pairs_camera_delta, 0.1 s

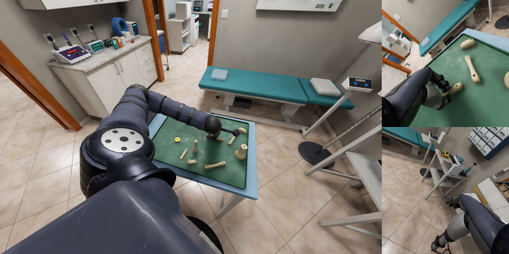R 570 390 59, 0 67 74, 87 -37 33, 96, tips 15 -12 123, 21 106 124, 4 106 125, -13 107 122, -28 104 102. L 138 56 719, 0 68 74, -37 68 -63, 7, tips 15 -34 124, 23 -56 125, 7 -56 125, -10 -40 59, -21 -39 55. Base. Head 51 48. Camera 592, 0 -67 -74

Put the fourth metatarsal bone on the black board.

R: position x=+0 y=+0 z=+0 rotation rx=+0.1 ry=-0.1 rz=-0.1 thumb thumb_x=+0 thumb_y=+0 thumb_z=+0 | L: position x=-1 y=-10 z=-10 grip=-7 thumb thumb_x=+1 thumb_y=-7 thumb_z=-2 index index_x=+0 index_y=+3 index_z=-1 middle middle_x=+0 middle_y=+4 middle_z=-1 ring ring_x=+0 ring_y=+0 ring_z=-1 little little_x=+1 little_y=+0 little_z=+0 | base forward=+0 left=+0 turn_left=+0.0 | head pan=-0.1 tilt=+0.0
